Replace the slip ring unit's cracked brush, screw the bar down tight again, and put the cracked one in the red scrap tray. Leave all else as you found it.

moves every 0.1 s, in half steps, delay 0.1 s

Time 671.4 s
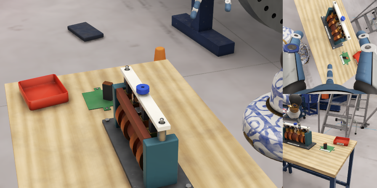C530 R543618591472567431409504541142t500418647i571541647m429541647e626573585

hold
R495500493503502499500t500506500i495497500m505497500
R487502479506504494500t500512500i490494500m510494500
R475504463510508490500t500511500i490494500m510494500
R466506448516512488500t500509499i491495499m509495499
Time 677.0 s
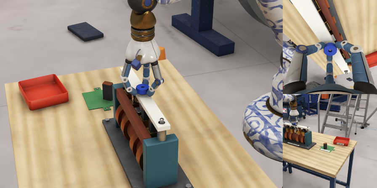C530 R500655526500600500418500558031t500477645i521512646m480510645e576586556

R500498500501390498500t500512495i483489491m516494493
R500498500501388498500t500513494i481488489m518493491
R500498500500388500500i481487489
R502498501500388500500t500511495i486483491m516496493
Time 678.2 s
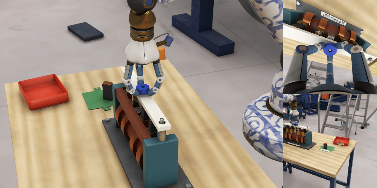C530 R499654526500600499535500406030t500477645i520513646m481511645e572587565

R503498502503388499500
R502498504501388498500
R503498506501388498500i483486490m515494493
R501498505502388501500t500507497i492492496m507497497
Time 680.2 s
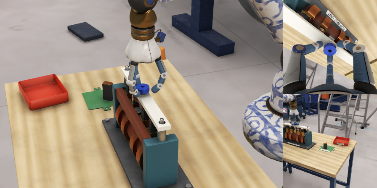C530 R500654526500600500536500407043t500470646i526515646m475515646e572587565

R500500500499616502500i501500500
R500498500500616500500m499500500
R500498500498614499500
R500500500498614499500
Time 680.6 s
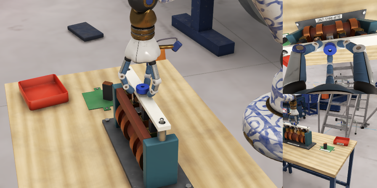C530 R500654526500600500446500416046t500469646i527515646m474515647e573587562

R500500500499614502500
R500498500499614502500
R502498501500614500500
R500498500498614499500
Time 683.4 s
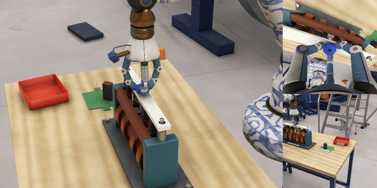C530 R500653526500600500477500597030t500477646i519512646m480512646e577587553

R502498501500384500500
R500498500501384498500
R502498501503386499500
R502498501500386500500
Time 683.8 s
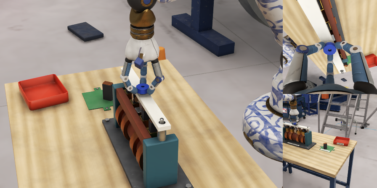C530 R500653526500600500408500539030t500477646i520512646m481512646e575587556

R501498503500386500500
R501498503500386500500m519486489
R501498503503386499500
R501498503503386499500
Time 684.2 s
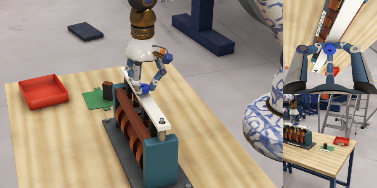C530 R500653526500600500409500458030t500477646i520512646m481512646e574586560

R499498502501386498500
R501498503500386500500
R501498503500386500500
R501498503502386501500
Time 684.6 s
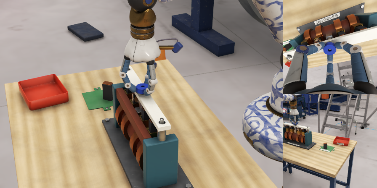C530 R500653526500600500461500408030t500477646i519512646m481512646e573587562

R499500502503386499500
R499500502501386498500
R499500502501384498500
R499500502500384500500
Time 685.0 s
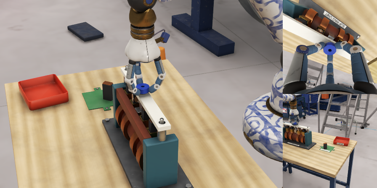C530 R500653526500600500551500414030t500477646i519512646m480512646e571587565

R499500502500386500500
R499500502500386500500i483490491m518487490
R499500502502386501500t500507497i491495496m509494496
R499500502502386501500t500499500i500499500m501500500
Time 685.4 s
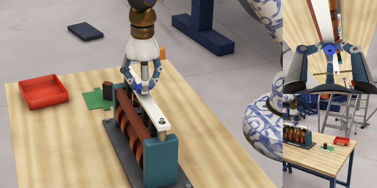C530 R500653526500600500595500470030t500477646i519512646m480512646e570588568

R500500500501414498500i501500500m500501500
R500500500500460500500t500499500i502500500m499501500
R500502500500490500500t500498500i502501500
Rt500497500i503501500m498501500
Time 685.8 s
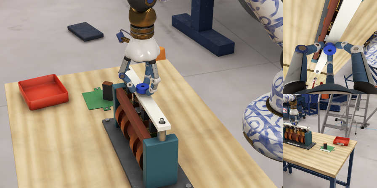C530 R500653526500600500598500519035t500475646i521513646m478513647e569588570

Rt500494500i505502500m495502500
Rt500496500m496502500
R500498500500502500500i503501501
R500498500500534500500
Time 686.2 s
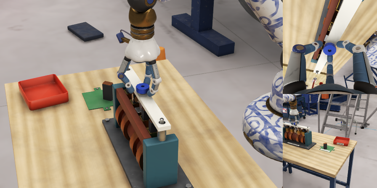C530 R500653526500600500598500519044t500469646i525515646m474515647e569589570

R500500500499578502500m499500500
R500500500499606502500i501500500
R500498500500614500500
R500498500498614499500
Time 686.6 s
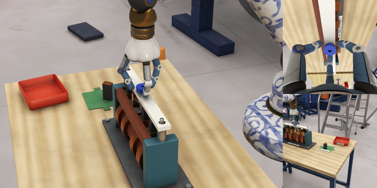C530 R500653526500600500593500462046t500469646i527515647m473515647e570588568

R500500500499614502500
R502500501499616502500
R501498498500614500500
R500498500498614499500
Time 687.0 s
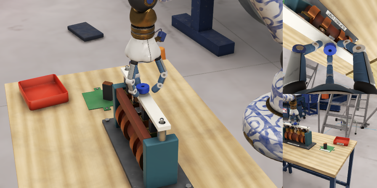C530 R500653526500600500534500406046t500469646i527515647m473515647e572587565

R500500500497614501500
R499500502499614502500
R500498500500614500500
R500500500500614500500
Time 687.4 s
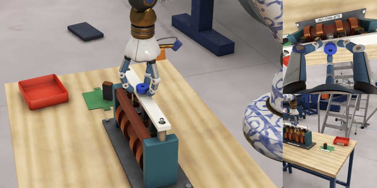C530 R500653526500600500453500412046t500469646i527515647m473515647e573587562

R500500500500614500500
R500500500497614501500
R500500500497616501500
R502498501500614500500
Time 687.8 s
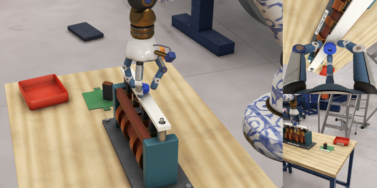C530 R500653526500600500403500475046t500469646i527515647m473515647e575587559

R500498500500614500500
R500500500499614502500
R500500500499614502500
R500500500500614500500
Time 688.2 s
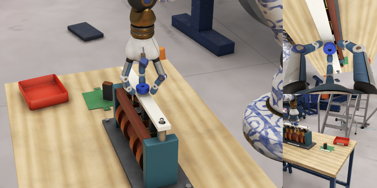C530 R500653526500600500417500555046t500469646i527515647m473515647e576587556

R500500500498614499500
R500500500497614501500
R502498501499616502500
R500498500500616500500
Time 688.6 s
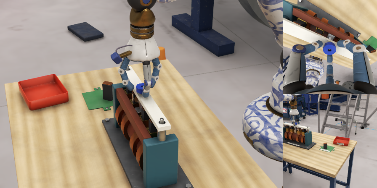C530 R500653526500600500485500599046t500469646i527515647m473515647e577587553

R500500500500614500500t500501500i499500500m501499500
R500500500500612500500t500506500i494497500m506497500
R502500501500612500500i496498500m504498500
R500500500500582500500t500505499i493496498m507496498
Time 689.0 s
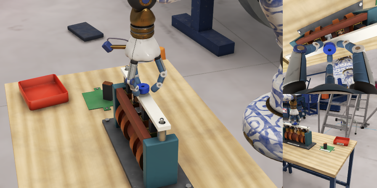C530 R500653526500600500563500577039t500473646i524514647m476514647e578588550

R500500500500536500500t500502500i498498500m503499500
Rt500499500i496498500m504498500
Rt500504499i496498499m504497499
Rt500510496i488494494m512493494
R500500500500466500500t500516493i482490490m519489489
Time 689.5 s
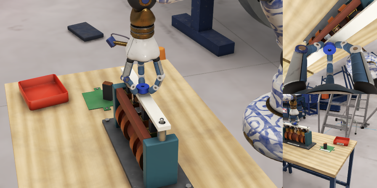C530 R500653526500600500581500558033t500474646i521512647m479512647e578588548

R500500500500422500500t500516493i482489490m519489489
R500498500500394500500t500515494
R500498500500386500500
R500498500500386500500m518490491
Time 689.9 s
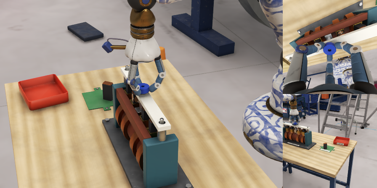C530 R500653526500600500537500593030t500476646i519512646m480511646e577587551

R500498500500386500500
R500498500500386500500
R502498501502386501500
R502498501502386501500
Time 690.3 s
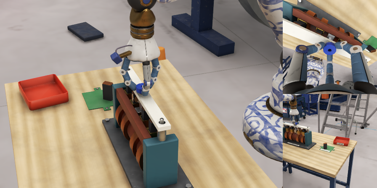C530 R500653526500600500466500594030t500476646i519512646m480511646e577587553

R502498501501386498500
R500498500501384498500
R500498500501386498500
R501498503500386500500
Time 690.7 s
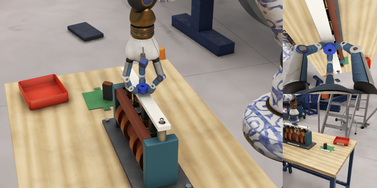C530 R500653526500600500407500537030t500477646i519512646m480511646e575587556

R501498503500384500500
R501498503502386501500
R500498500503386499500
R502498501501386498500i483487490
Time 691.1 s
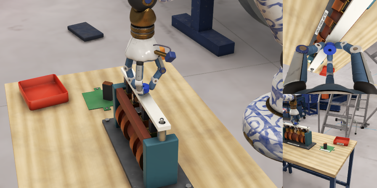C530 R500653526500600500415500447030t500477646i520512646m480511646e574587560

R501498503501386498500
R501498503500386500500
R499498502500384500500
R499498502502384501500
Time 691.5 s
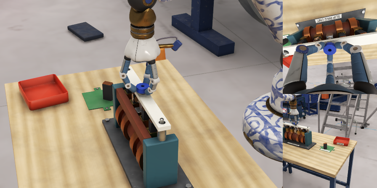C530 R500653526500600500472500404030t500477646i520512646m480512646e573587562

R501498503502386501500
R501498503500386500500
R499500502501386498500
R499500502503386499500
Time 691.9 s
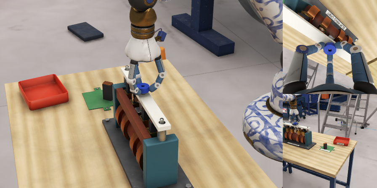C530 R500653526500600500553500415030t500477646i520512646m480512646e572587565

R499500502502386501500t500512495i485489492m516490491
R499500502500386500500t500506498i493495497m508495497
R499500502501386498500t500499500i500500501m500500501
R499500502501418498500i501500500m499501500
